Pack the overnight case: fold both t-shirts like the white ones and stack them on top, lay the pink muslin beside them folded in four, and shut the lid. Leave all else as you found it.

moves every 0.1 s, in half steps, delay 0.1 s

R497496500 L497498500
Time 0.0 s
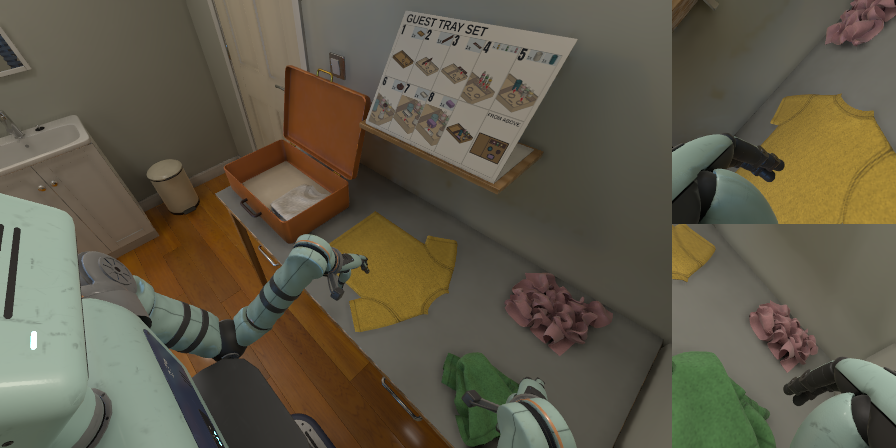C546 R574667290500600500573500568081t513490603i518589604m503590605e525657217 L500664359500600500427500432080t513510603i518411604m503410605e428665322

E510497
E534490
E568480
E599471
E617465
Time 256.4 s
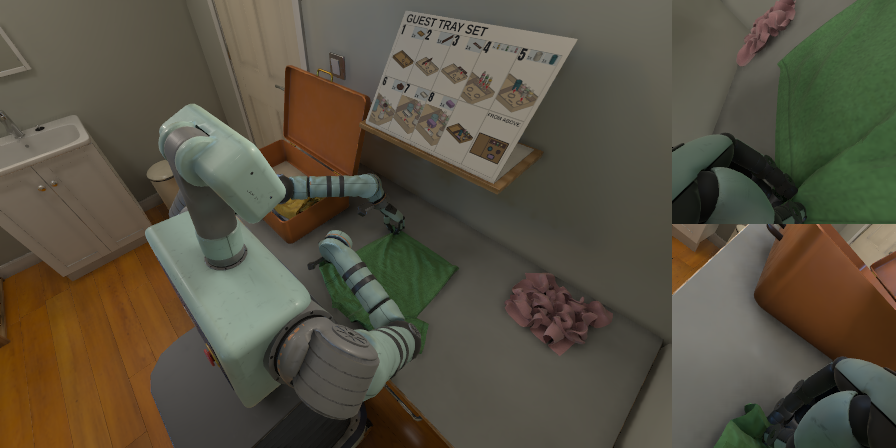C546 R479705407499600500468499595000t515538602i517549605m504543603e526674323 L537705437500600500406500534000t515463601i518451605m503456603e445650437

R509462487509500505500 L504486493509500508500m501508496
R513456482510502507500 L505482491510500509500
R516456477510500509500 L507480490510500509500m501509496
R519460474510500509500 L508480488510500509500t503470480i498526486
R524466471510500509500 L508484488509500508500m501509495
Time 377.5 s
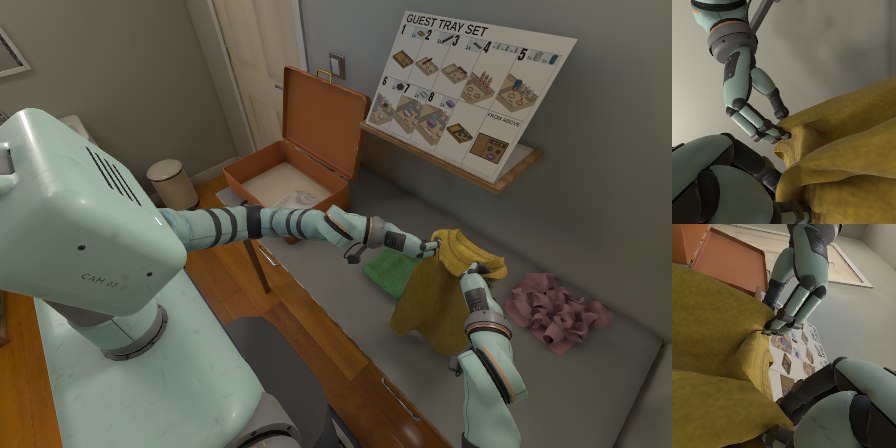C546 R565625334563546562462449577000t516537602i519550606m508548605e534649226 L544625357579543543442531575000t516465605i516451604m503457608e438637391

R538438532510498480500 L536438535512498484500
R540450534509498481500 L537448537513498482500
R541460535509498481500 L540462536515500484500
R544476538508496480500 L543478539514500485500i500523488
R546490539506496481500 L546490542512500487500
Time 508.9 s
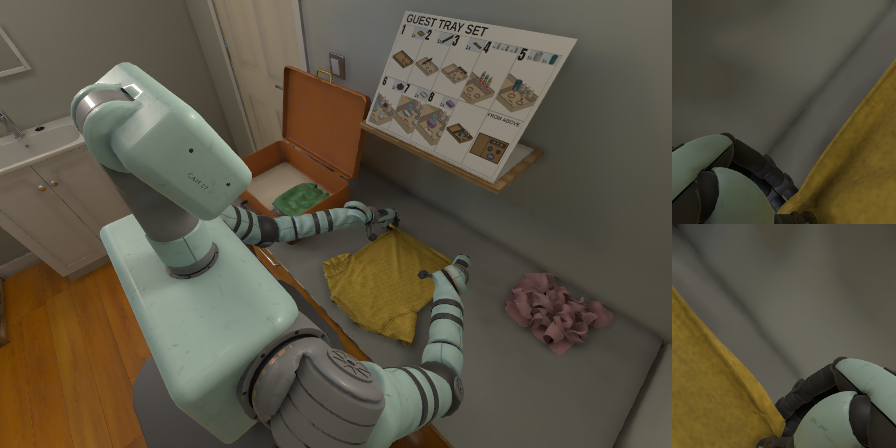C546 R582704391521594526558466574009t513529605i518550605m504551605e536654294 L537704442529594518420534450008t513471604i518450605m504449605e437657398

R506496500t500492500i500507500m500506500 L502496507501500499500t499511500i500494501m500494500
R511494502501500499500t500496500i500502500m500502500 L502496510i500498501m500497500
R520490505505500497500t499490500i500506500m500507500 L505492518503500497500t499512499i500495500m500494500
R526486507t499495500i500502500m500502500 L510486525504502496500t499508500i500498500m500497500
R516480506500496500500t499496500i500504500m500504500 L505482521504512498500t499507499i500497500m500496500
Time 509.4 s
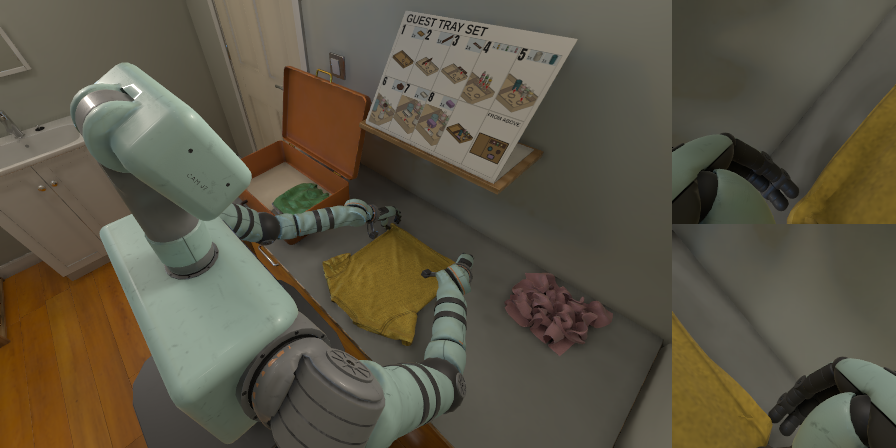C546 R586703392522593528558464573025t513520605i518557605m503558605e538652296 L538703446530593519421536451029t512484604i517442605m504442605e439655401

R501474499495490503500t500499500 L496478510504522504500t501499500
R490468493492488503500 L492472503505526507500t501496501
R484466488492488506500m500501500 L487470502505528510500
R477460487492486506500 L487466499505530510500
R469456483492486506500 L486464498505530510500
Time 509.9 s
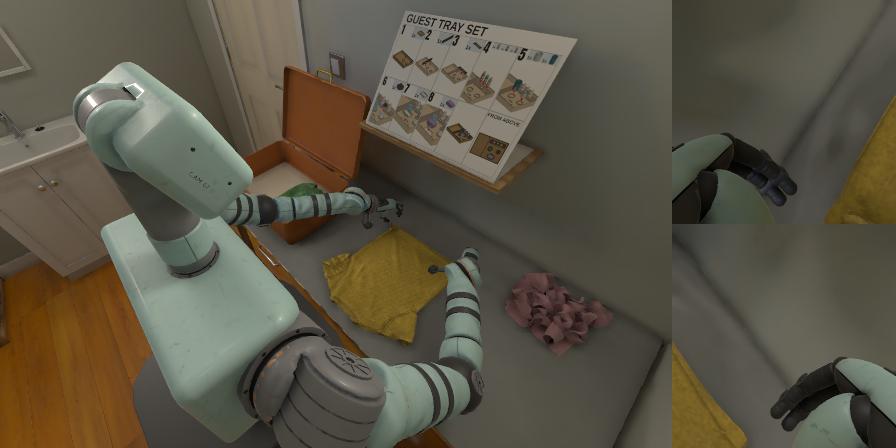C546 R585695391517595525552470580030t513518605i518560605m503560605e545647291 L538696448529594517410533471031t512483605i517440605m504439605e435645415

R461452478492488506500 L483460492505530510500
R452450476492488506500e522484469 L479460487505528510500
R455458478493490505500 L479466487503522508500
R465468482495492503500 L484474488502516504500
R482482490 L491484489
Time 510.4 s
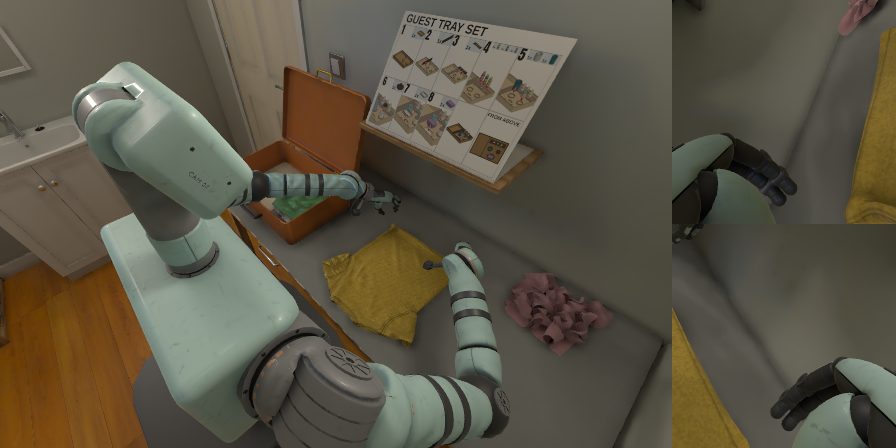C546 R574684386510598519544478587030t513518605i518560605m503560605e550644283 L533688446525596515404526495030t512482605i517440605m504439605e429634425

L497492495499504501500
R499498499
L499498499500500500500
hold
L498496496
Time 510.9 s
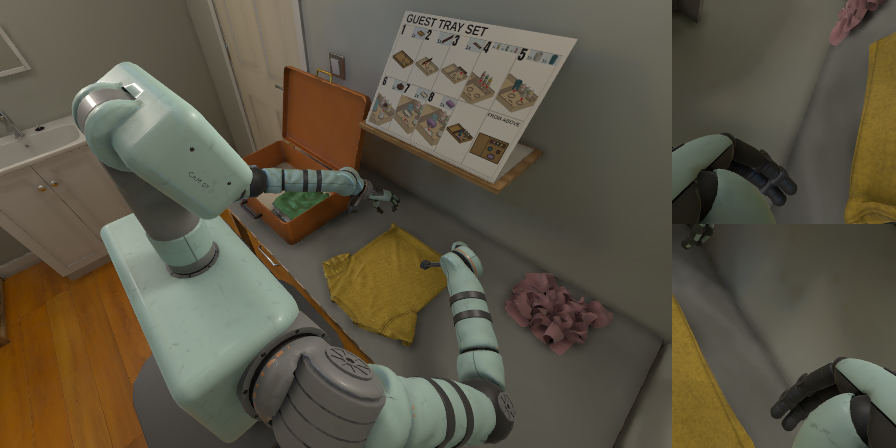C546 R573683385509598518543479588030t513518605i518560605m503560605e550644283 L532687446525596514403526497030t512482605i517440605m504439605e429633425

hold
hold
R500496500 L500496497
hold
hold
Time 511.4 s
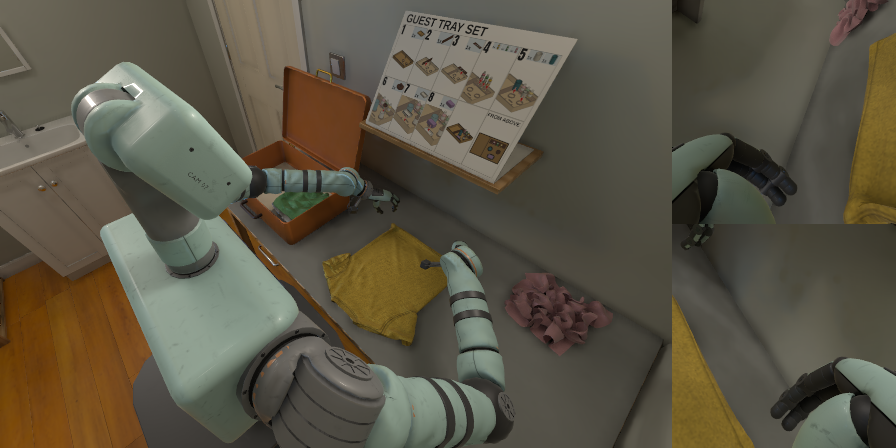C546 R573683385509598518543479588030t513518605i518560605m503560605e550644283 L532687446525596514403526497030t512482605i517440605m504439605e429634425

hold
R476496497499496501500 L497496497501504501500
R450496498496490502500 L499498499503508500500t500498500
R431496500496486502500 L500500497503512500500t500499500m500501500
R415494502496482502500 L501502496504514501500m499500500
R410494505496480502500 L501502496504516501500i500501500m500501500
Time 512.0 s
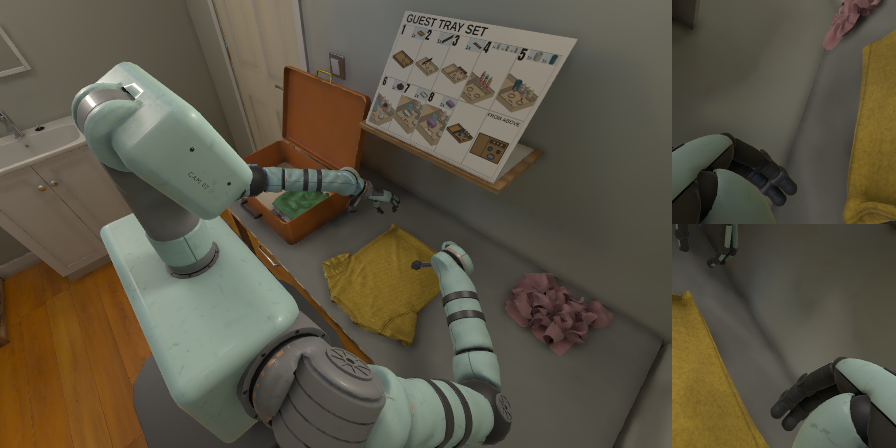C546 R564683385507598517538482591030t513518605i518560605m503560605e549645282 L533687446526596514403526503029t513481605i517440605m504439605e430632426

R410496505496478502500 L501502496504516501500t500499500i501500500e514490502
R411498506493478502500 L500504497504516501500i500501500m500501500
R411496509493480502500 L501502496506516500500
R411496512496480502500 L503504494504516501500i500501500m500501500
R413496513496480502500 L503504494504516501500t500499500m500500501
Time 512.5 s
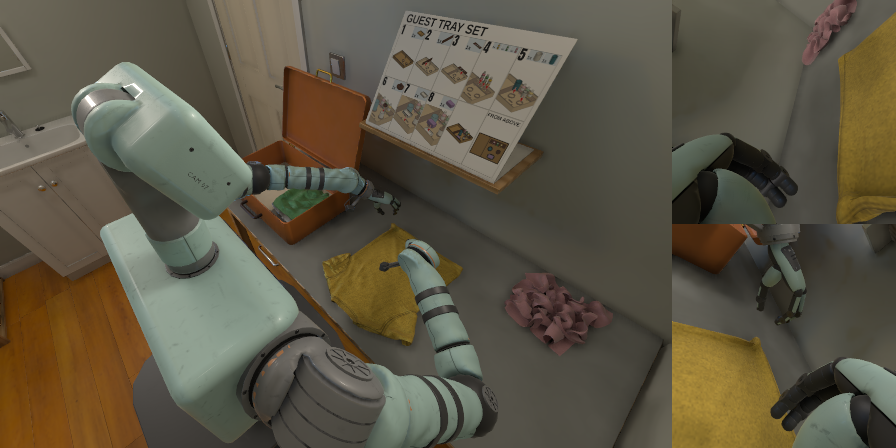C546 R537682387503599513518487598030t513518605i518560605m503560605e545648287 L533689445527595515405524520027t513481605i518441605m503441605e433632425

R414496515495480503500 L503504494504516501500i500501500m500501500
R416496516495480503500 L503504494504516501500
R417498517496480502500 L503506494504516501500
R418502520494482500500 L503506494506516503500
R419508521494484500500 L504506493504516504500
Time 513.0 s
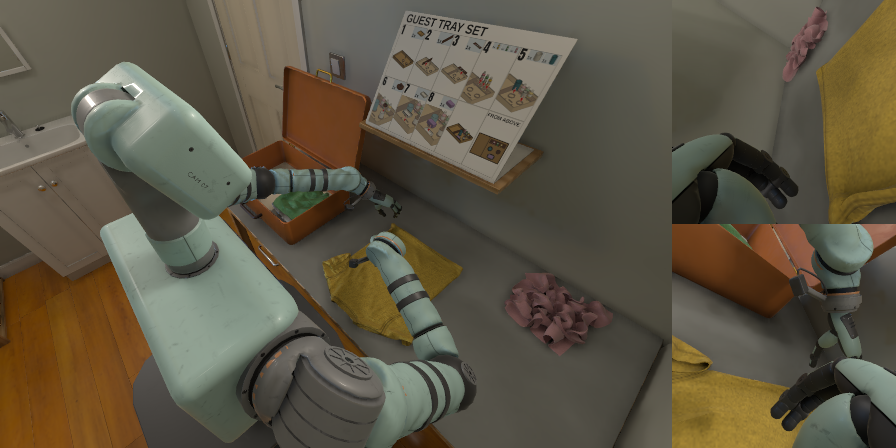C546 R516682392500600509501491600030t513518605i518560605m503560605e540650295 L534691444528595514409522534026t513480605i518442605m503441605e436634423

R421514523494486500500 L504506493505516507500
R419522527496484499500 L505508491505516507500
R421526528496484499500 L505510491505516507500
R421530528494486500500 L505510491506516505500
R424530528496486502500 L505508488506516505500
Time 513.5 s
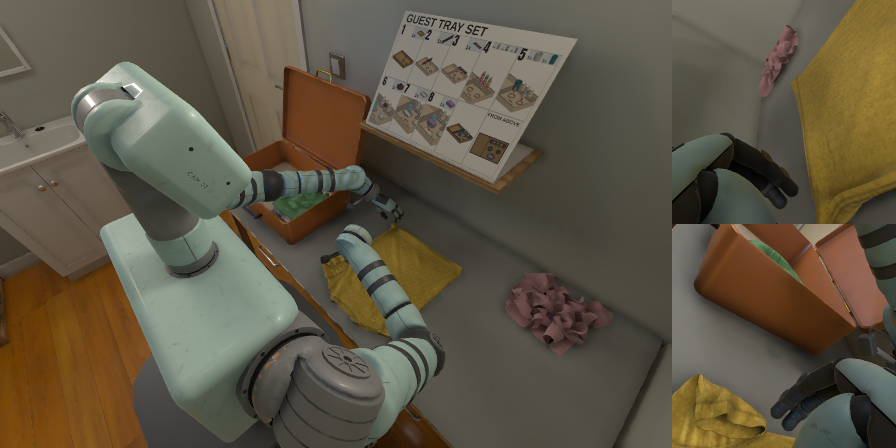C546 R491689400500600502485498599030t513518605i518560605m503560605e527650312 L536695443525596514415515551025t513480605i518442605m503441605e445634419

R440524524497488500500 L504506490503512505500
R461516516499492499500 L503502494502508504500
R479506505500496500500
L500496494
hold
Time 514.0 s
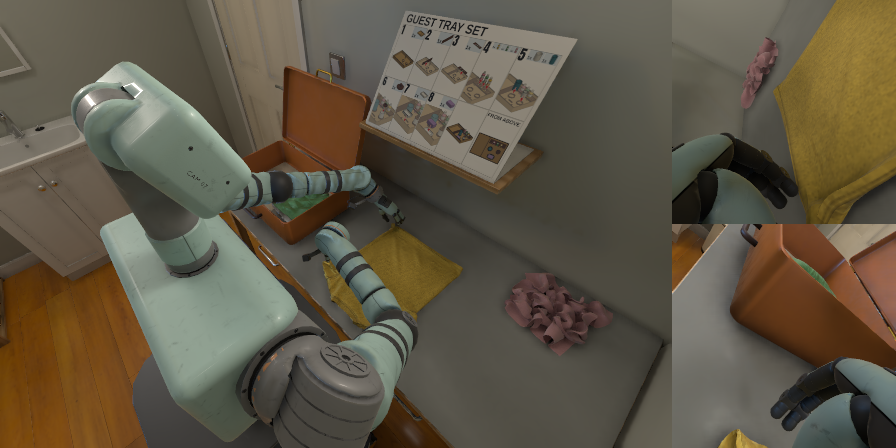C546 R479695405500600500477500597030t513518605i518560605m503560605e520650318 L537697442523596514419511558025t513480605i518442605m503441605e450633417

hold
R501498499
hold
R500500497 L500500497501500499500
R501508499 L498504496503500497500
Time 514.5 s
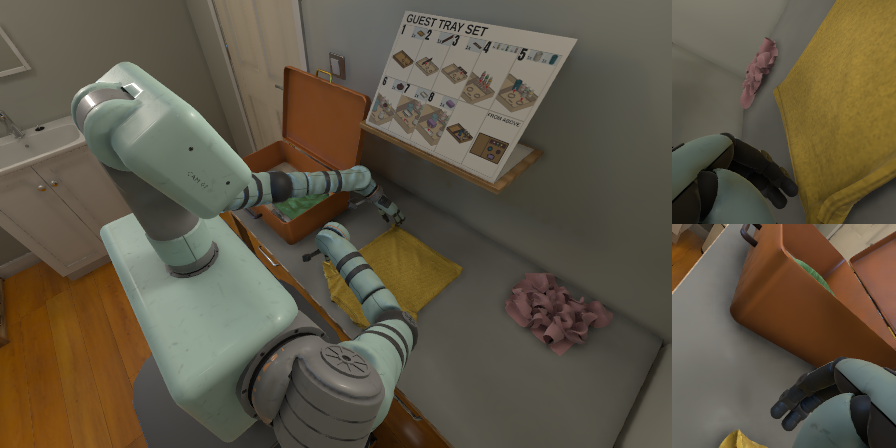C546 R479695405500600500477500597030t513518605i518560605m503560605e520650318 L537697442524596514419511558025t513480605i518442605m503441605e450633417

R503516500 L497510495503500497500
R501522501 L496516496504500496500
R500526500e502494507 L495520493505500497500
R500528500e509486514 L495518493505500497500
R501524501e509484514 L496516496504500496500
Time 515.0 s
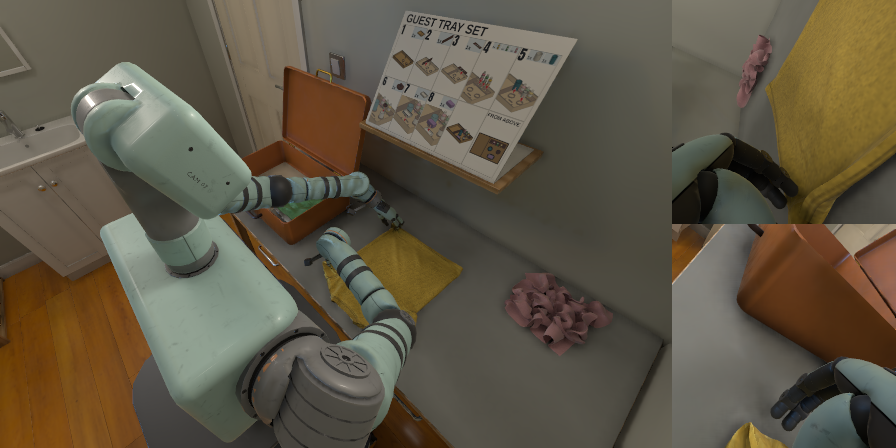C546 R480701406500600500477500597030t513518605i518560605m503560605e520650318 L536702441526595517420512558025t513480605i518442605m503441605e449635415

R501516501501498501500e506488511 L496512496
R501508499e505492507 L497504495503500497500
R501502499500500500500 L500502494501500499500
hold
Rt500501500 L500502497
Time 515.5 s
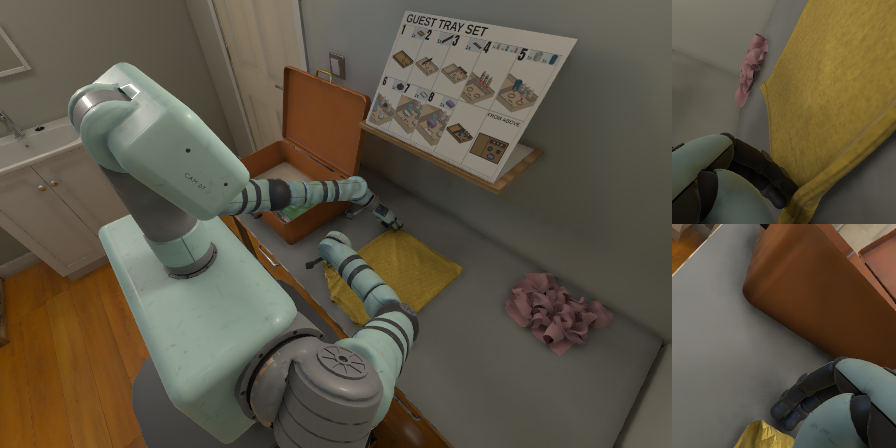C546 R480705406500600500476500597030t512518605i518560605m503560605e521647321 L536704441529594519420513558025t511480605i518442605m503441605e448637414

Lt502499500
hold
Lt503500500
Lt503500500
hold
R501504499t500501500 Lt504500500
hold
Rt500502500
hold
R500504497
Lt505499501
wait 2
R503504497i500499500 L501502496t502498500
R503504494t501510498i500494499m500497499 L503502494t502490498i500506499m500503499
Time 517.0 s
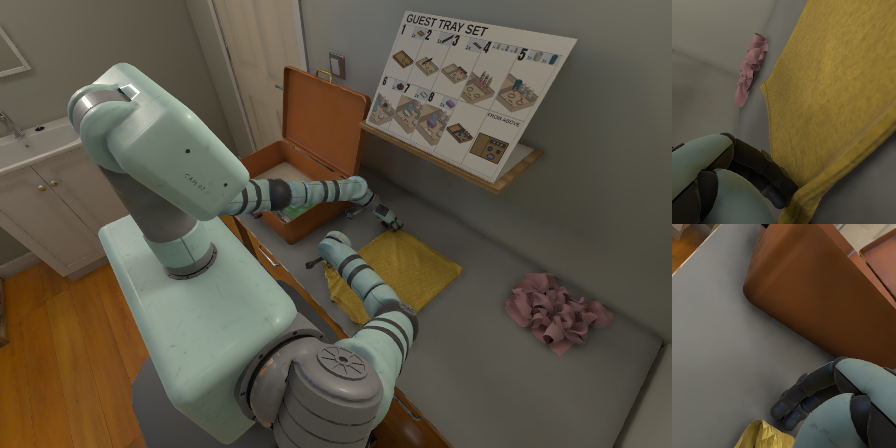C546 R480705406500600500476500597030t513518604i518560605m503560605e521647321 L536704441529594519420512558025t512480605i518442605m503441605e449637414

Rt500502500i500498500m500498500 Lt503478493i500514496m500508498
R503504494i500496500m500495500 L503502494t504474491i499516495m500509497
R503504494t500499500i500497500 L504500496t504472486i499518492m500511496
R503504494i500496500m500495500 L501496496t503480490i499514494m500508497
R501504493i500496500m500495500 L501496496t503478488i500516493m501508498
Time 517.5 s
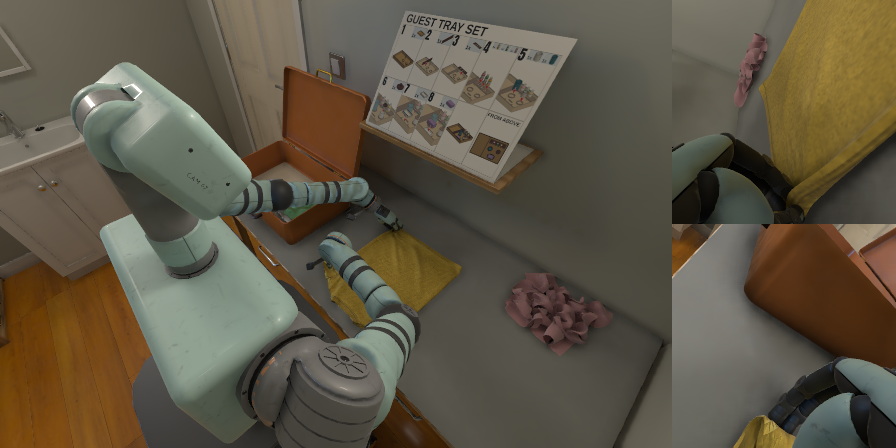C546 R480705405500600500476500597021t513521604i518554605m503555605e522647320 L537705440529594519420513558000t513463601i516452603m503451602e449638414

R502504491i500496500m500495500 L501498496t504477487i501518492m501507498
R502504491t500497501i500496500m500495500 L503496494t505476485i502520491m501508497
R502504491i500496500m500495500 L503496494t505474484i502521490m500509496
Ri500495500m500495500 Lt505473483i502522489m500510496
Ri500495500m500494500
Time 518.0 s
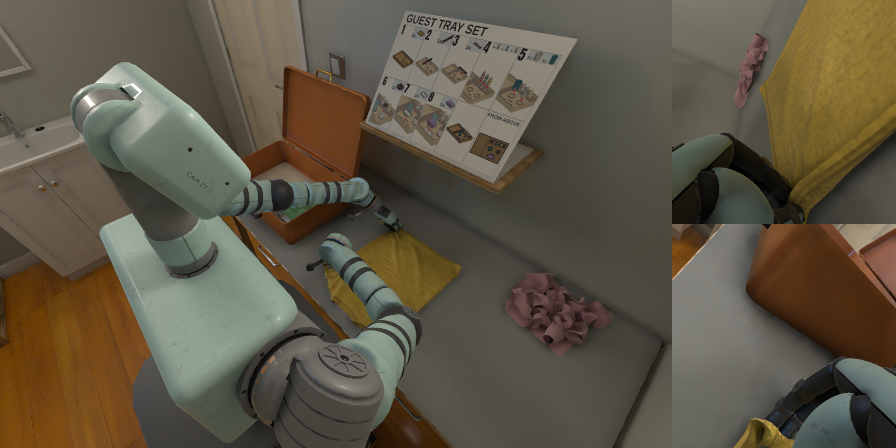C546 R481705405500600500476500597013t513523603i518549605m503548606e522648319 L537705440529594519420513558000t514463601i517452604m504453603e450637413

Ri500495500m500494500 Lt504472482i499523488
Ri500494500m500494500 Lm500510495
Ri500494499m500494499 Lt504471482i499523488
Ri500494498m500494499
Rt501507499i499494498m500496498 Li498524488
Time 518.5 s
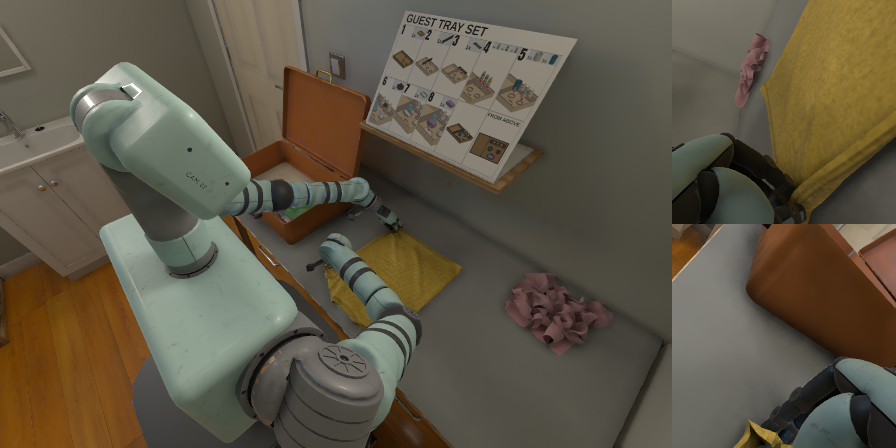C546 R480705405500600500476500597005t513523603i518541605m503541606e522648319 L537705440529594519420513558000t514463602i518452604m502455603e450637413

Rt502523493i498485493m501492495 Lt504471481
Rt504535483i497477486m502487491 Lm502510496
Rt505537480i497476484m502486491 Lt504470481i498525487
Rm502485491
Rt505536480 Lt504469480m501510495
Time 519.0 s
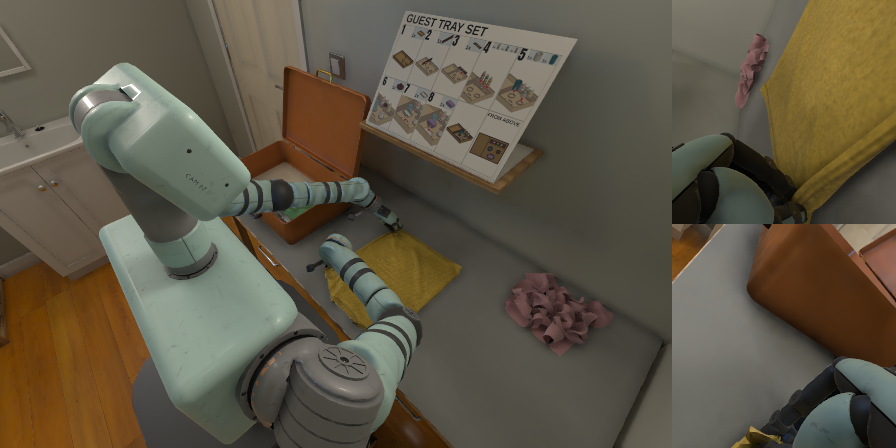C546 R481705404500600500476500597000t513527603i517538604m503539605e522648319 L537705440529594519420513558000t515463602i518453605m504455604e450637413

Rt505537480i496476484 Lt504468479i498525486
hold
Ri496475483 Lm498511494
Rt506538479
Li498526485
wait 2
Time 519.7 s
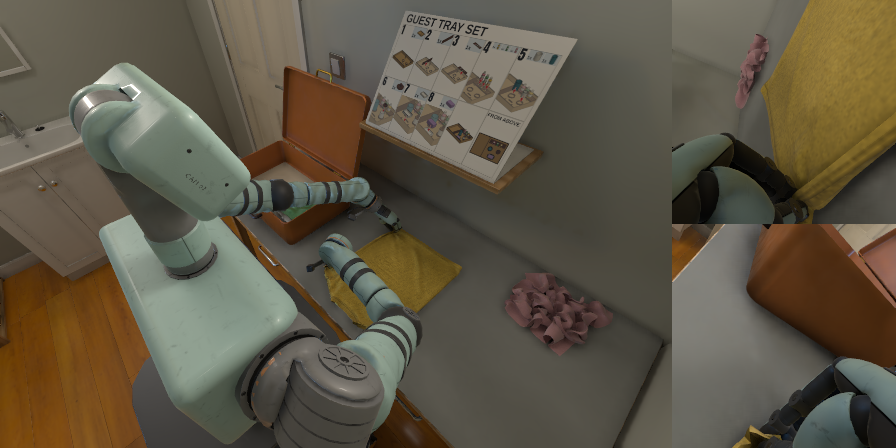C546 R481705404500600500476500597000t513528603i518538604m503539606e522648319 L538705439529594519420513558000t517462602i518453605m507456604e450637413

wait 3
R503492497501500501500 L499494499503500503500
R505480494504500504500 L500488497506500505500
R508468488509500505500 L504480493509500505500
R512458481510500507500 L506474487510500507500
R517458475509500508500 L506474484512500508500e500476518
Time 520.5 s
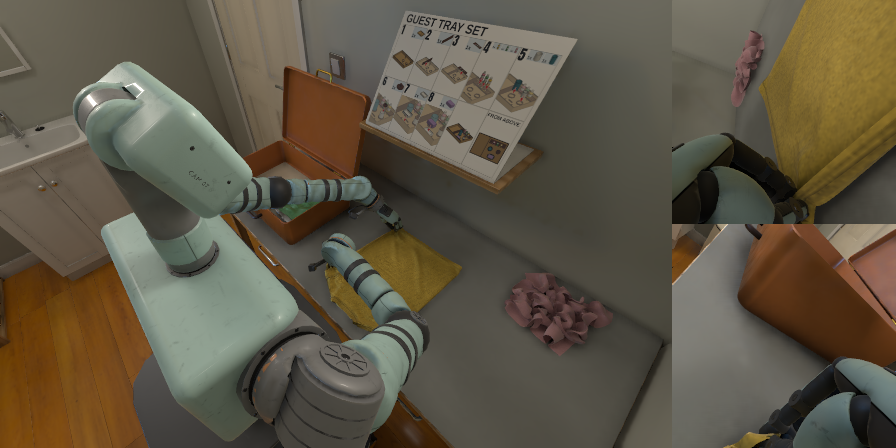C546 R482699402496600505476494597000t513529603i518538604m503538605e527649314 L538701439525594524419506559000t517462602i518453605m507456604e447636416

R523462472507500507500 L509476481510502507500
R527468470507500507500t506537479 L512480481509502505500
R529474467507500507500 L515484481509500505500
R529480464507500507500 L516484479510500507500
R531484463507500507500 L516486479510500507500
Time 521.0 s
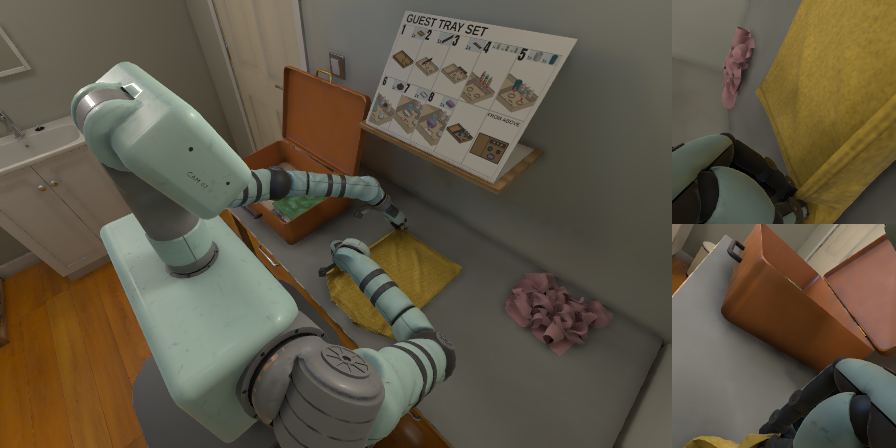C546 R490691395490599513477485596000t512529604i518538604m503538605e537649303 L542697435520592533420496559000t517462602i518453605m507456604e449630419

R532488461507500507500 L514490478507500507500
R532494461507500507500 L516494476507500507500
R532500461506500508500 L516498476509502505500
R533504463506500508500 L517500478509500505500
R532510464507500507500 L516502479510500507500
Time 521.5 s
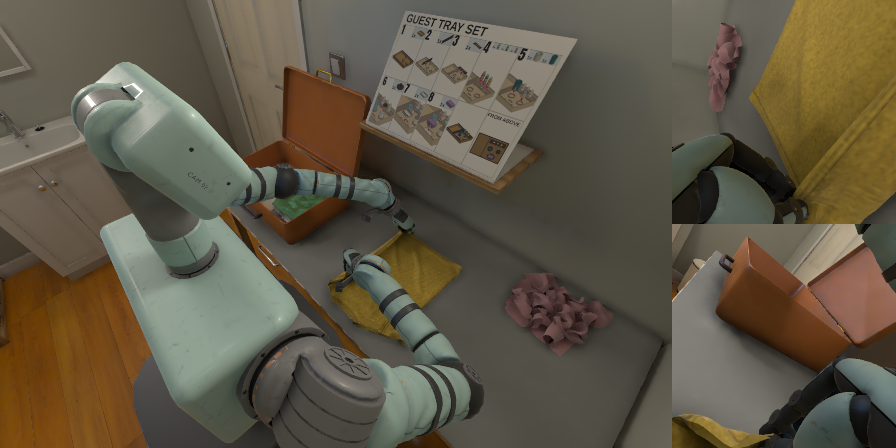C546 R498690386484597519479478595000t512529604i518538604m503538605e543649291 L546697430515591540420487559000t517462602i518453605m507456604e454628417

R531514466507500507500 L513506479510500507500
R527520467507500507500 L513510479510500507500
R524526470509500508500 L510512482512500508500
R519534476509500508500 L508516485512502508500
R513538482509500508500 L507518490510502507500
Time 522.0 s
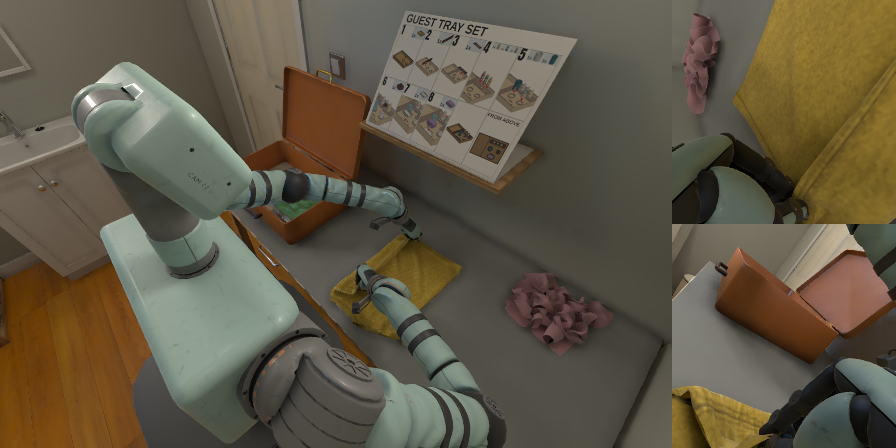C546 R506697377476593527481468593000t512529604i518538604m503538605e547648277 L550701425509587549422475557000t517462602i518453605m507456604e463628410

R508532488507500507500 L504514493509500505500
R504522493504500504500 L500510494507500504500
R500512497
hold
hold
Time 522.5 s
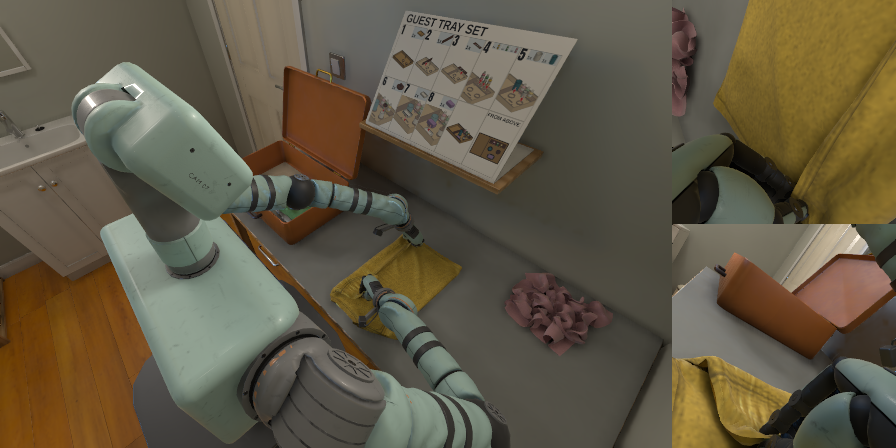C546 R507703375473591530482464592000t512529604i518538604m503539605e547648276 L551703424506584554423470556000t517462602i518453605m507456604e466629406

hold
hold
hold
R496498502 L496498499
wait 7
R501496496 L504494493
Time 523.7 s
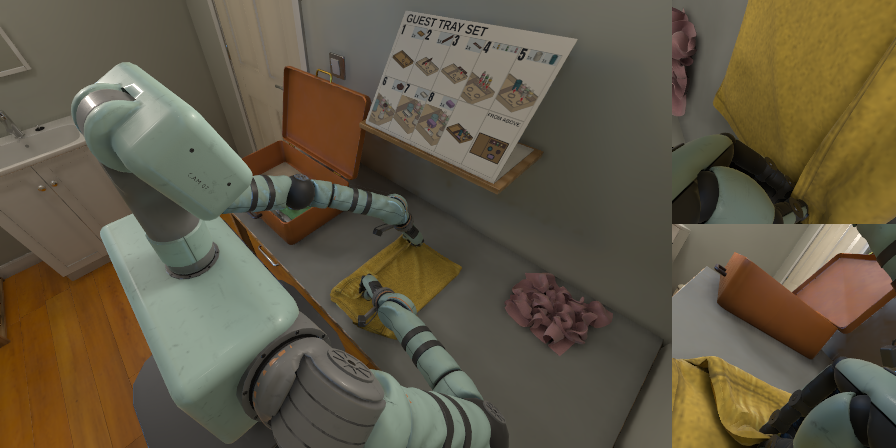C546 R507703376473591530482464592000t512529604i518538604m503538605e547648276 L551704424506584554423470556000t517462602i518453605m507456604e466629406

R503494494t506536480i496476484 L511494485t501470480
R503492494496500496500t504530486i497483489m501491493 L509494484496500496500t500477487i498520490m497508496
R503494494491500492500t502517496i499496498m500500498 L506492487493500493500t497494498i499508497m497501499
R501494496491500489500t501500501i500511501m500512501 L503494494491500492500t496509502i500498500m498495501
R500494497489498488500t500502501i500507501m500507500 L500496497490500491500t495509502m499494501
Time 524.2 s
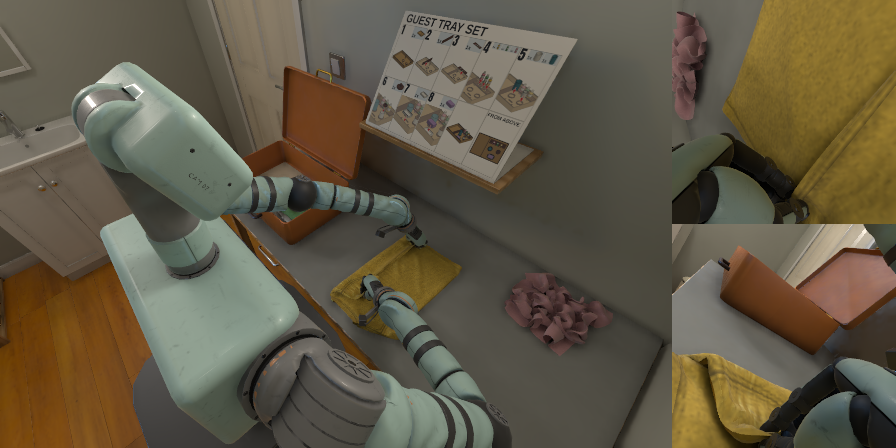C546 R508702374477594526480469593000t512531604i518541605m503542606e548647276 L554703421509586550422474557000t517462602i518452606m504456604e467629404

R499496499488498489500t501495500i499512499m501511499 L497494497488500489500t495515502i500494500m499490501
R499496499488500489500t500498500i500504500m500503499 L497494497490500491500t497508501i500497500m499496500
R500494497488500489500t500494500i500507500m500506500 L498496496490500491500t499508500i500494500m500494500
R503494494488500489500t500497500i500502500m500502500 L501494493490500491500t500502500i500498500m500498500
R511496485487500488500t500493500i500506500m500506500 L509494484488500489500t501503500i500495500m500495500
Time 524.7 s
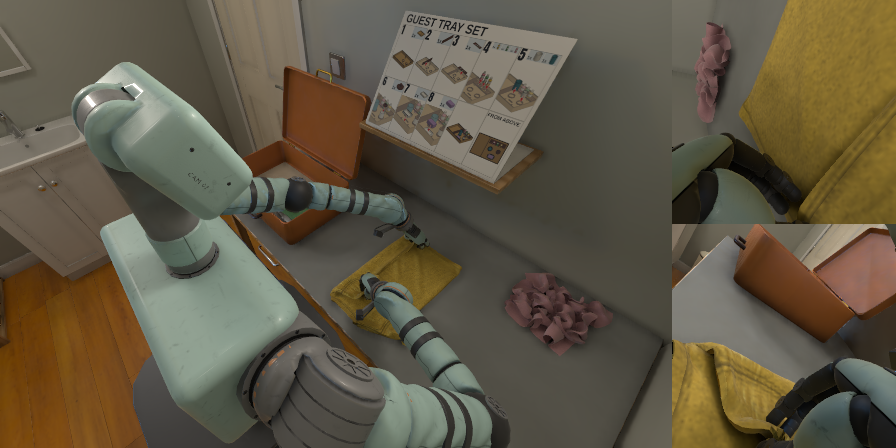C546 R509702373486598516477481596013t512527605i518553605m503553605e548647278 L554703421517590541420487559017t512477604i518446605m503446605e464631406

R519496476487500488500t500498500i500501500m500501500 L518496474487500488500i500497500m500497500
R523494472488500489500t500495500i500504500m500504500 L517494475485498489500t500503500i500497500m500497500
R525492472491500492500t500497500i500502500m500502500 L512490481487498494500i500498500m500498500
R527488473493500493500t500497500i500503500m500503500 L506488487490496496500t500502500i500498500
R524484476496500496500t500498500i500502500m500502500 L501484490490496499500m500499500
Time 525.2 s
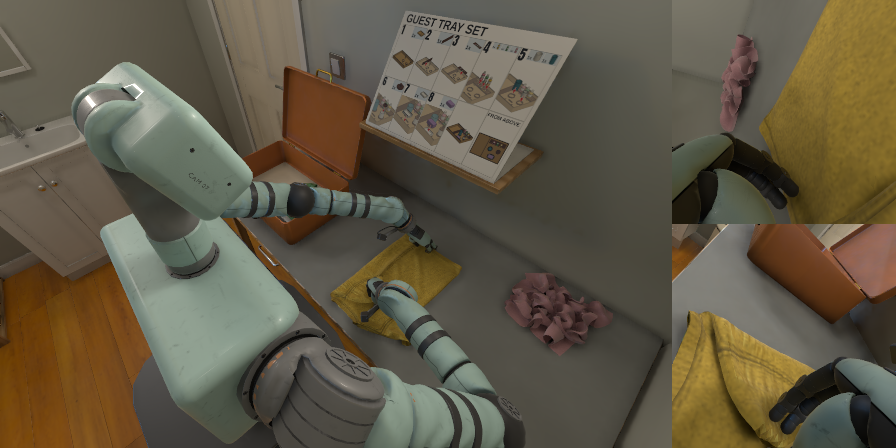C546 R516701366496600505476494597024t512521604i518558605m503558605e553641276 L559702415523593530419502558025t513480604i518442605m503441605e466633402

R526478480497500497500i500502500 L497480492490496502500
R527472484497500497500t500498500m500501500 L492476491490496502500t500501500i500499500m500499500
R529466486497500497500m500501500 L490474491492494500500
R529462488497500497500i500501500m500501500 L490470491490494502500t500502500i500499500m500499500e486486528
R529458491497500497500m500501500 L488466489490496502500t500501500
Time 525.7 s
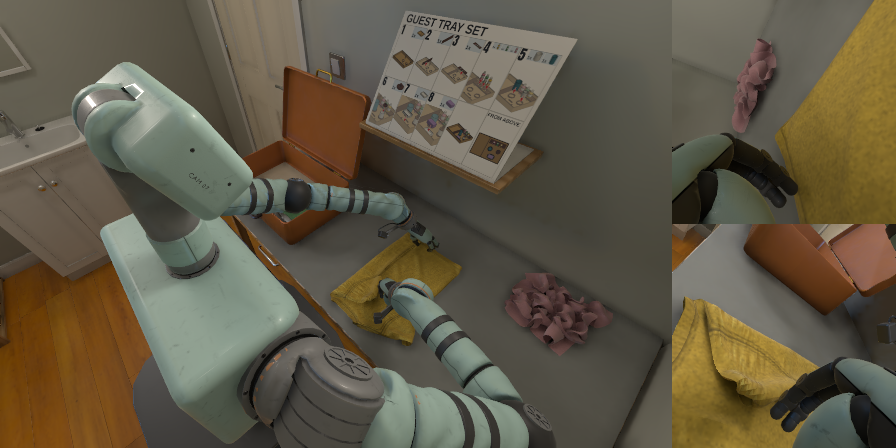C546 R524694361498600503476497597028t512519604i518559605m503560605e557635272 L558697413521595523416505554027t513481604i518440605m503440605e463632406

R529456494497500497500t501499500i500501500m500501500 L487466491490496502500t500501500i500499500m500499500
R521462497 L488470492493496502500
R514472499499500499500 L490478493494498500500
R507484498 L494486495
hold
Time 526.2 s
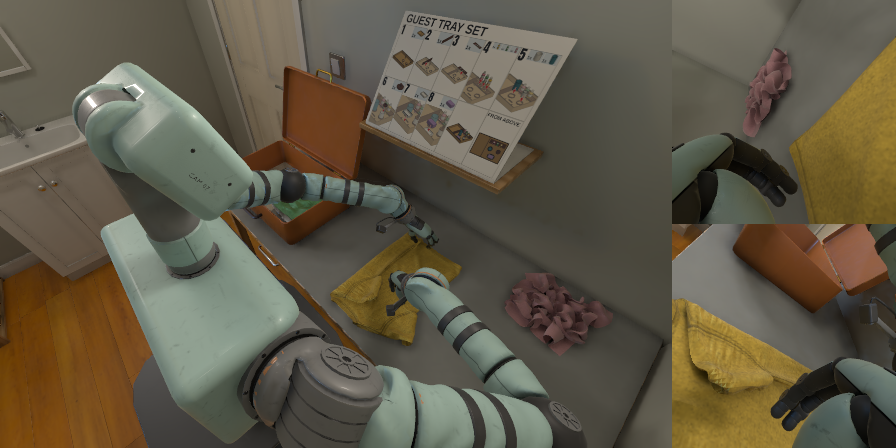C546 R530685361500600501476499597030t513518604i518561605m503561605e562626271 L556690410519597517415508551029t512482604i518439605m503439605e459629413

hold
R497498500
R500498500 L496496499
R512494495501500499500 L491492495499498501500
R529492491503498497500t500501500 L484490491497496503500
R545490486504498496500i500499500m500499500 L476486484496494504500
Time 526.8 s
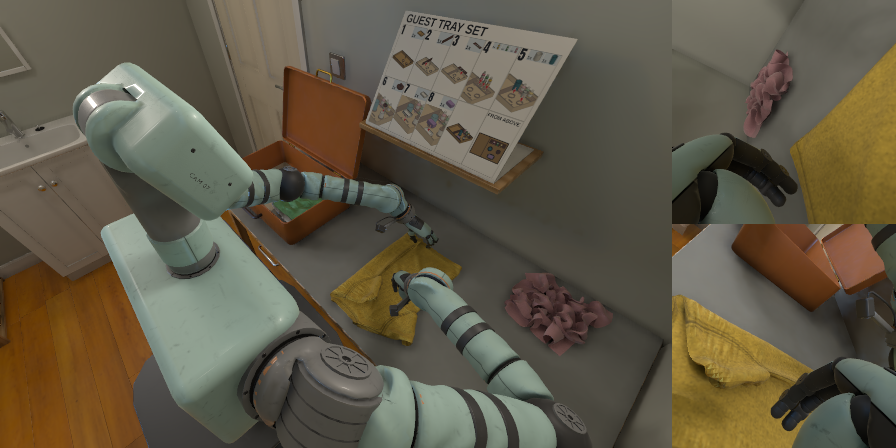C546 R533685360501600501476499597030t513518604i518561605m503561605e563625270 L555689410518597516414508550029t512482604i518439605m503439605e458628414

R559488483503498494500i500501500 L472484480496492507500
R563486481504498493500i500499500 L472480480495492506500
R563484481505498494500i500501500 L472480480495494506500
R563486481505498494500i500499500 L471482479495494506500
R561486482504496493500t500501500i500498500m500499500 L471482479493492507500
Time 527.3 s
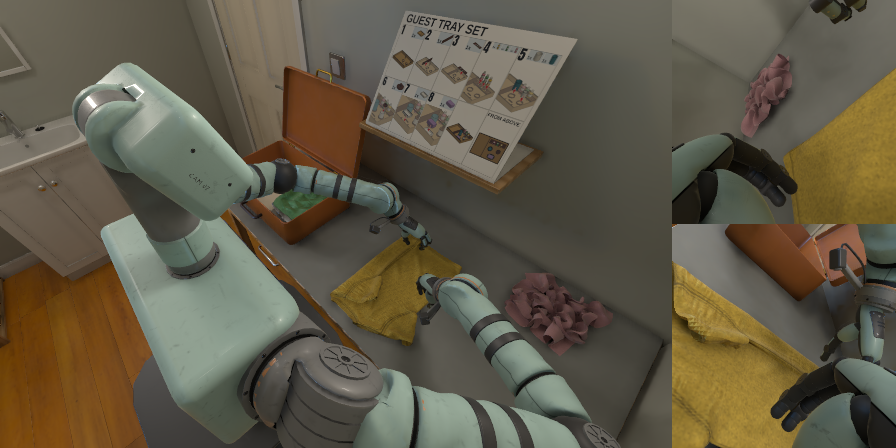C546 R550682355506600505474496596029t513519604i518560605m503560605e565617263 L548686405512598513410505544029t512482604i518439605m503439605e453626419

R563486484504496493500t500505499 L469482480493492507500
R564486482505498494500t500501500m500499500 L471482482495492506500
R563486481504498496500t500505499i500497499m500498499 L472484480495492506500
R559486483503498494500t500499500i500499500m500499500 L472482480495494506500
R546488488503498494500 L476484484495496506500
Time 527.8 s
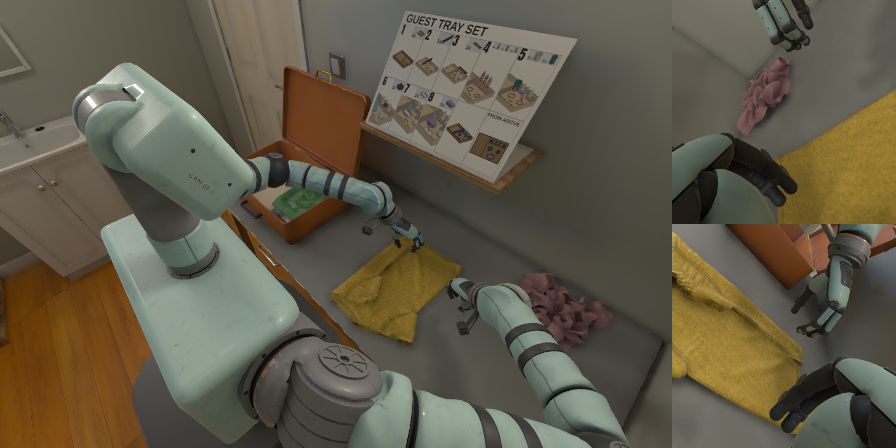C546 R568679351511599510471494595023t513523604i518557605m503558605e566610258 L541682399505599509407502537029t512482604i518439605m503439605e448623423

R531492490503498497500i500501501 L484490491496496504500
R515494495 L491494495
hold
R497496500500500497500
hold
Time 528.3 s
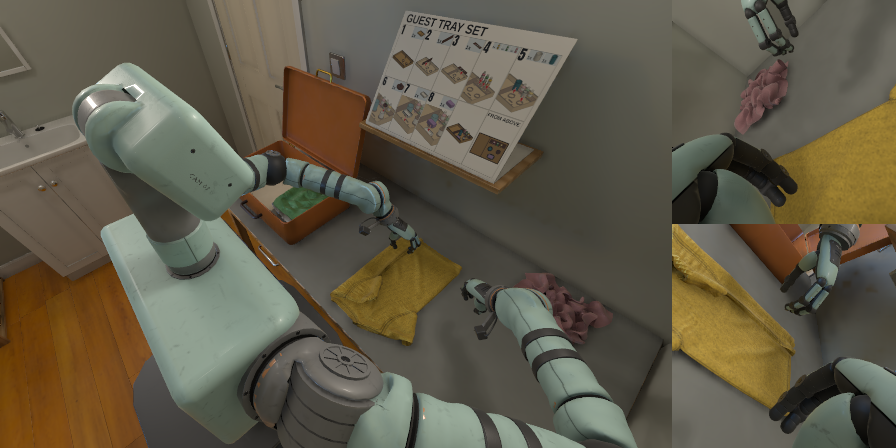C546 R574678349512599511469493595025t513521604i518558606m503558605e565609256 L538680397502600507406500535029t512482604i518439605m503439605e447622425

hold
R497500516501498499500 L493498481
R498502536i500499500 L488498460499500501500
R497506551503496497500 L487500443496500502500
R499510561503494494500t500501501m500499500 L486502429496500502500
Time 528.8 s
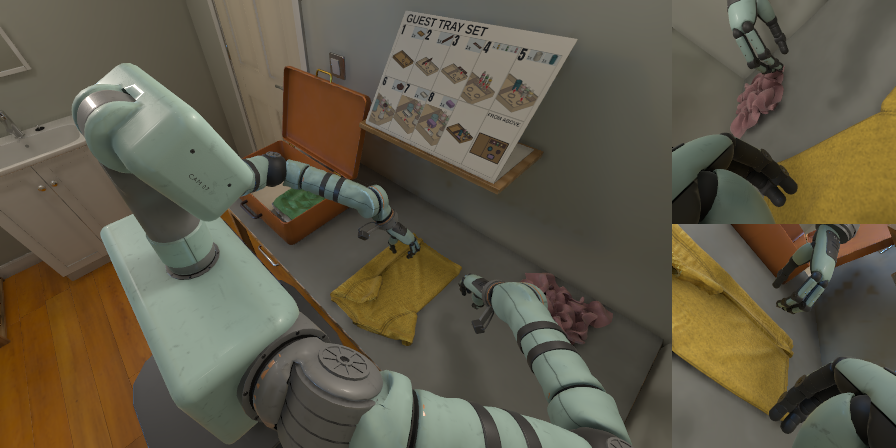C546 R574678354514598512468493594025t513521604i518558606m503558605e566611259 L537680391502600506406500535029t512482604i518439605m503439605e447623424

R501512565503492494500 L486504423496500502500
R499512564503492494500t500501500 L487506424496500502500
R499514561504494493500 L492508425496500502500
R500518559504494493500 L494508425494500500500
R500520557505494494500 L496510427
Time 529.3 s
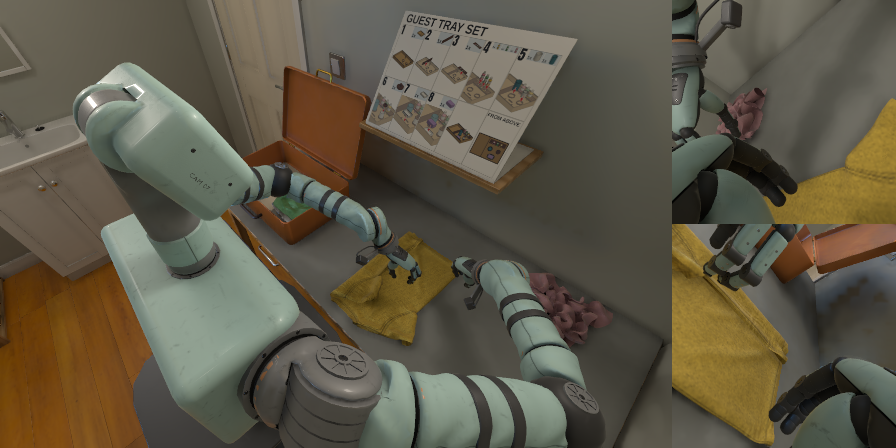C546 R575684373518597516460492592023t513522604i518557606m503557605e565620278 L534683369500600501406500535029t512482604i518439605m503439605e452630418

R502520555505494494500 L497514428497500500500
R501524552505494494500 L502520429e529520462
R503528551505494494500 L505526429e529522456
R503532551505494494500 L506530430
R501532547505494494500 L508532434
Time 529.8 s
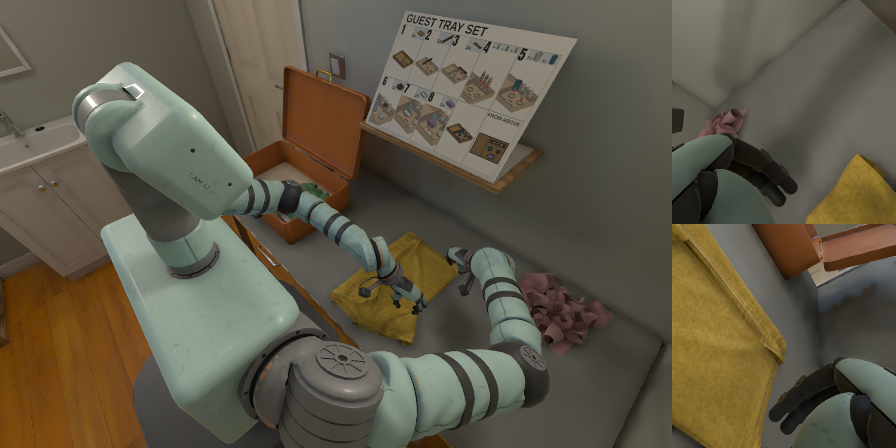C546 R576691387521596521455490589023t513522604i518557606m503557605e560627291 L535689351500600500406500535029t512482604i518439605m503439605e458635409

R501526535505496494500 L507526447
R500518521504498496500 L504518466
R496508510 L502510483
R497500503 L498500496500500500500
L497496500
